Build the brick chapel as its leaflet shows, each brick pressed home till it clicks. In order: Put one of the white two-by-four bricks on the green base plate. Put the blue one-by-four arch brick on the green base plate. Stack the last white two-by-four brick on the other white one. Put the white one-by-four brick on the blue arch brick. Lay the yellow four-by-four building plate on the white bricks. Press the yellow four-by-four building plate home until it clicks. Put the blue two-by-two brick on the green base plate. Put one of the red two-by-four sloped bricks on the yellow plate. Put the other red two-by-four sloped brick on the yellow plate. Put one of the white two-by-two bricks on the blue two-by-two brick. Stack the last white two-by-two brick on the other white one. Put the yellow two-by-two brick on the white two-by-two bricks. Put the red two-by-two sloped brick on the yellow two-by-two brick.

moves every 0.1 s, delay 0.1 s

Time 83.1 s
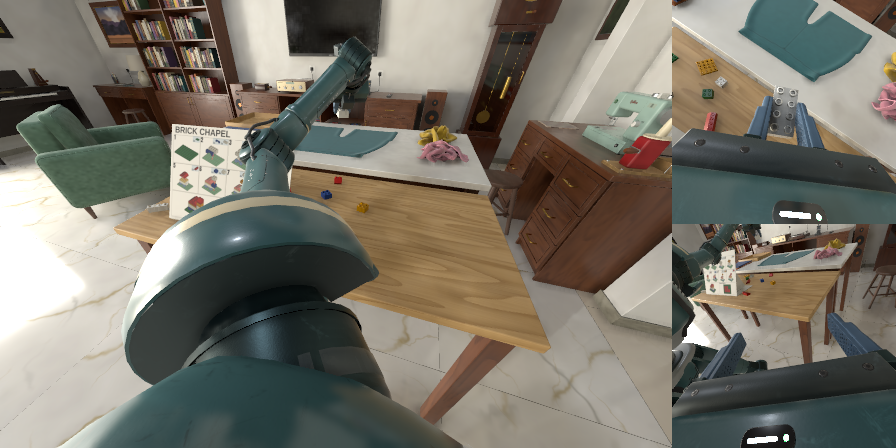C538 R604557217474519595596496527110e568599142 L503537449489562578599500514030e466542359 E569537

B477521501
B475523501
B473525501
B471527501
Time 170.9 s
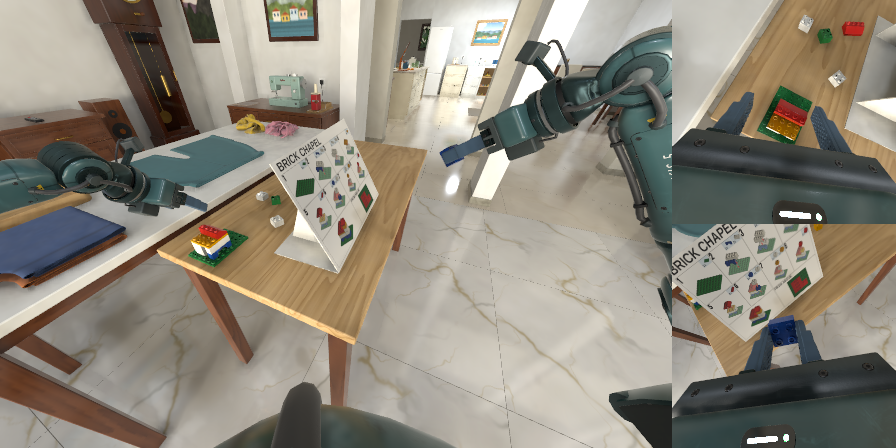C538 R554539354454564561580500560030e616561288 L406572364505575565600499493077e374532260 E493537

L478484490492484501500
L479484489492483501500
L479484488491483500500
L478483489491484499500e504486501
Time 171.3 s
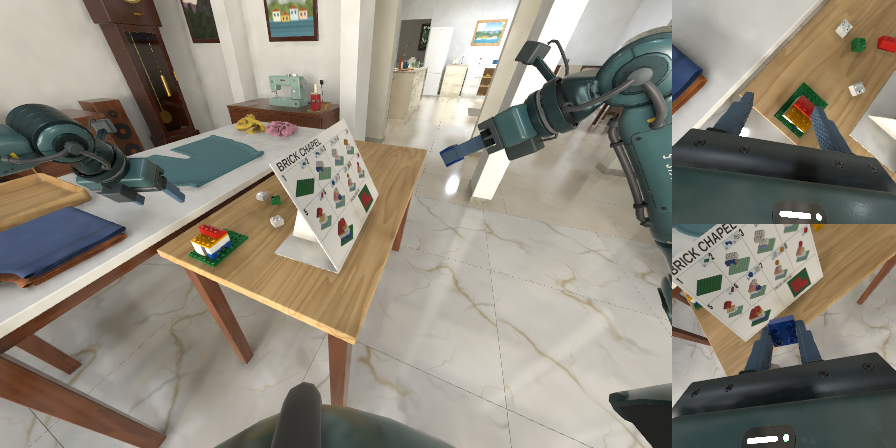C538 R554539354454564561580500560030e616561288 L396565359490583555598500519077e375528260 E493537

L479483489492484498500
L480483488492483498500
L480484488492484498500
L480483488492484497500
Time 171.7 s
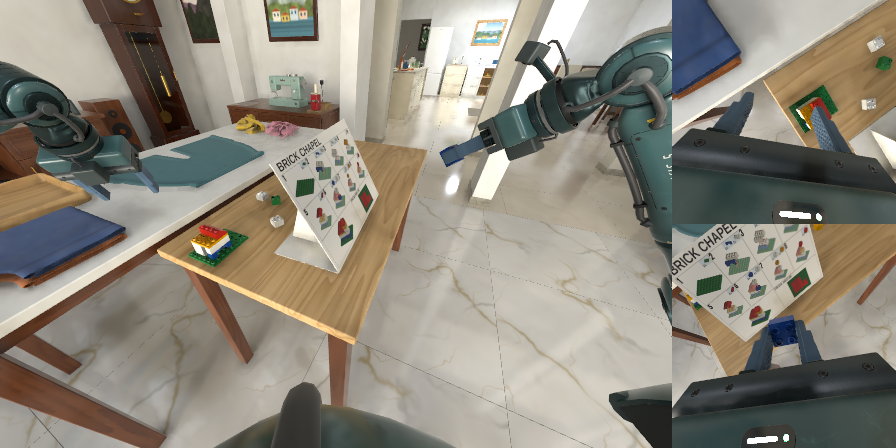C538 R554539354454564561580500560030e616561288 L387558354481590540590500543077e377523261 E493537

L480483489493483496500
L480483489493483496500
L480483488493484496500
L481483488493484495500
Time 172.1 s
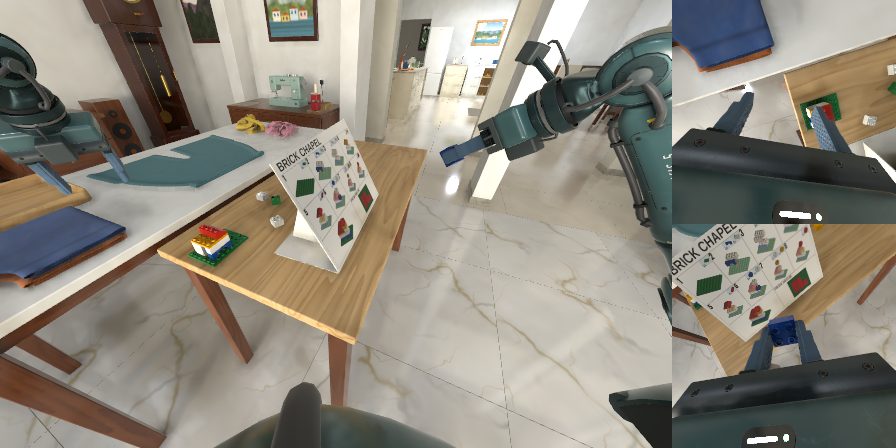C538 R554539354454564561580500560030e616561288 L378550348480595525577499564077e379519263 E493537

L481483488494483495500
L482483489494483495500
L482483489494483494500
L484486491495484494500
